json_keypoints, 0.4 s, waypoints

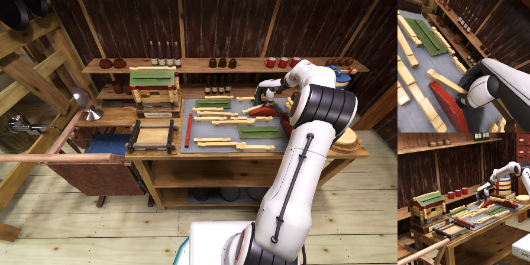R 770 -210 35, 0 0 -100, 92 40 0, 13, tips 21 50 176, 33 84 178, 9 84 178, -14 58 82, -30 58 75. Base. Camera 21 155 634, 67 0 -74, -1 -100 0
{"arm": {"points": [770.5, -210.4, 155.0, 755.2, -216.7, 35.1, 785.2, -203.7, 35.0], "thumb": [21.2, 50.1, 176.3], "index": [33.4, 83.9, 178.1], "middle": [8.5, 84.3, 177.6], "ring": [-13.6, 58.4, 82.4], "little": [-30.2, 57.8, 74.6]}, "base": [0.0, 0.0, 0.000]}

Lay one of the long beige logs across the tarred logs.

{"arm": {"points": [762.0, -195.7, 192.6, 752.9, -199.1, 72.5, 771.8, -190.9, 72.6], "thumb": [23.1, 66.8, 171.1], "index": [31.8, 75.0, 175.1], "middle": [8.8, 76.2, 174.3], "ring": [-14.7, 59.9, 80.3], "little": [-29.9, 58.2, 73.6]}, "base": [0.2, -0.3, 0.001]}
